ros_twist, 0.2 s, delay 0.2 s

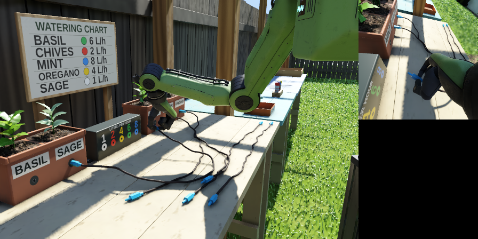R 454 -428 63, 34 -3 -94, -70 -67 -23, 0, tips 18 36 106, 18 57 107, 6 44 64, -10 42 56. Base. Camera 308 523 370, 7 -96 -26, -100 -7 0

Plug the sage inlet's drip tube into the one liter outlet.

twist: {linear: {x: 0.093, y: 0.199, z: -0.002}, angular: {x: 0.29, y: -0.20, z: 0.62}}
gripper: {position: 0.000}
thumb: {thumb_x: -0.004, thumb_y: -0.034, thumb_z: 0.029}
index: {index_x: -0.005, index_y: 0.030, index_z: 0.025}
middle: {middle_x: 0.000, middle_y: 0.000, middle_z: 0.000}
ring: {ring_x: 0.000, ring_y: 0.000, ring_z: 0.000}
cmd_vel: {linear: {x: 0.000, y: 0.000}, angular: {z: 0.00}}
